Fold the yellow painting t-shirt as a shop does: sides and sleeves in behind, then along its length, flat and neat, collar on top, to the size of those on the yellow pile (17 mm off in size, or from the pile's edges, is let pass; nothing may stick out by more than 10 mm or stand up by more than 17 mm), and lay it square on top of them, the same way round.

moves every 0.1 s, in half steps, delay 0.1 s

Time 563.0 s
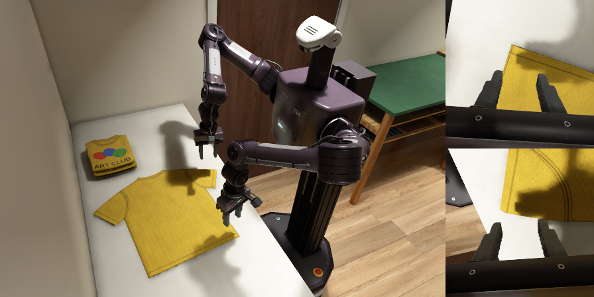C539 R493721507500600500405500470043e493620574 L516722427500600500425500433041e571619389

R507542504500478500497 L506536503500520500497e487534490
R504536501500480500500e484528493 L506532503500518503500e487528493
R504532501500482500500e484536499 L504528501500516503500
R504528504500484500500 L503524503500514500500
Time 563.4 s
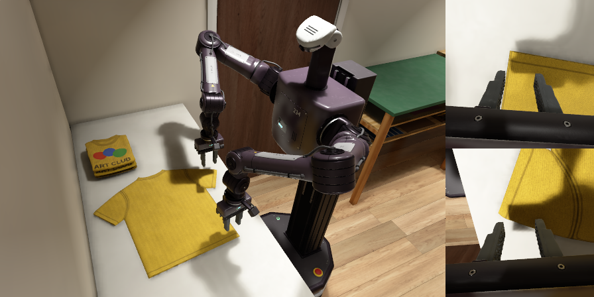C539 R494730507501600500411501454040e489626573 L517731427500600500416500446038e569625387

R504524504499488501500 L504520504500512500500
R503512503499494501500 L504510501
R504502501500498500497 L503502500500502500497
R503498500500500500497 L501498501500500500497
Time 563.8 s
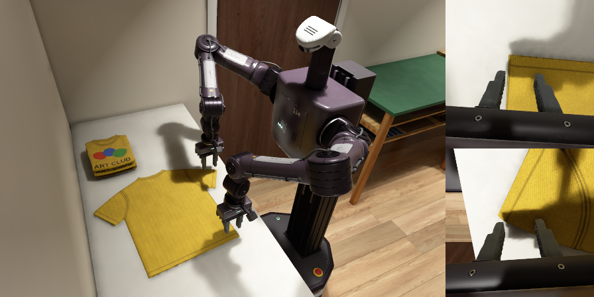C539 R494733508500600500414500450040e489628573 L517733428500600500413500450038e568626387

R501500499500500500497
R500500500500500500497
R501498501 L503500500500500500497
hold
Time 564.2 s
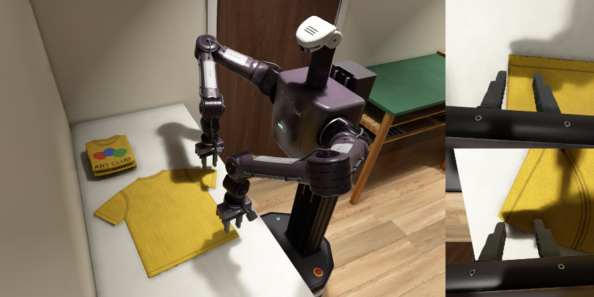C539 R494733508500600500414500450037e489628573 L517733428500600500414500450035e568626387

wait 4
R503498500 L503498500
hold
hold
R503502500 L501502501
R504506499 L501506499
R503512497 L501512496
